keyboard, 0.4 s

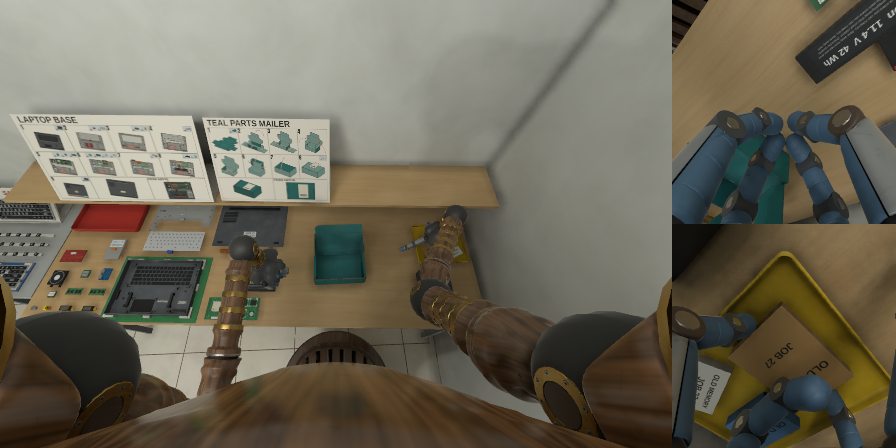R 446 1086 493, 1 100 0, -10 0 100, 107, tips 0 -51 180, 142 0 161, 0 76 179, 26 0 114. L -230 959 315, 14 99 4, -99 14 -4, 11, tips 0 19 179, 15 0 179, 0 -12 179, -16 0 179. Base. Head 0 60. Camera 1108, 0 87 50, 100 0 0

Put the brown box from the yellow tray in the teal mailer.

R> x16 middle 1 -6 0 L> x11 thumb 0 -7 0 index -6 0 0 middle 0 4 0 ring 6 0 0
